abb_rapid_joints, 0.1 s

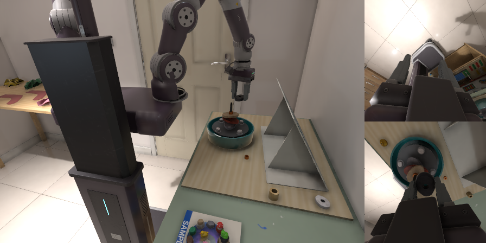R joints 49 21 9 122 -1 28 -27, 268 -433 1030, -1 0 -100, -36 -93 1, 43. L joints 36 14 22 124 0 21 0, 295 356 1006, 0 0 -100, 58 -82 0, 66. Torso joints 785. Base. Camera -603 -441 1367, 84 27 -47, 28 -96 -6
T_ROB_R: MoveAbsJ [49.3,20.6,9.3,122.3,-1.1,28.2,-27.4], vmax, fine, tool0;
T_ROB_R: g_MoveTo 42.8;
T_ROB_L: MoveAbsJ [35.5,14.3,21.5,123.5,0.1,20.8,-0.3], vmax, fine, tool0;
T_ROB_L: g_MoveTo 65.7;
Set_torso [784.8];
Set_base [0.0,0.0,0.0];

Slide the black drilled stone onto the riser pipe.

T_ROB_R: MoveAbsJ [47.8,21.9,9.4,121.1,-0.3,27.9,-30.2], vmax, fine, tool0;
T_ROB_R: g_MoveTo 32.9;
T_ROB_L: MoveAbsJ [35.6,14.3,21.5,123.5,0.2,20.8,-0.4], vmax, fine, tool0;
